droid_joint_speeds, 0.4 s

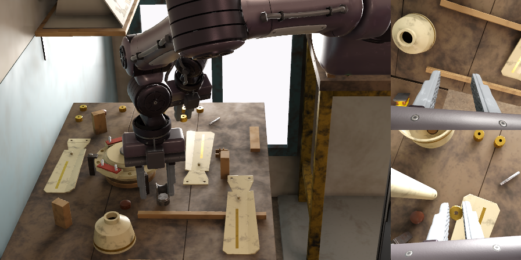R joints 86 32 -126 103 -73 -28 50, 425 -252 74, 17 -39 -91, -91 -41 1, 18. L joints 101 36 -126 106 -60 1 -101, 440 168 142, 0 0 -100, -98 -19 0, 42. Torso joints 832. Base. Camera 286 1169 861, 7 -86 -50, -100 -6 -3

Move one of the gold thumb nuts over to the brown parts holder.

[-0.10, 0.74, 0.04, 0.11, 0.38, -0.34, -0.90, 0.91, -0.01, 0.00, -0.01, -0.01, 0.01, 0.00, -0.01, 0.62, 0.004, 0.000, 0.000, 0.000]
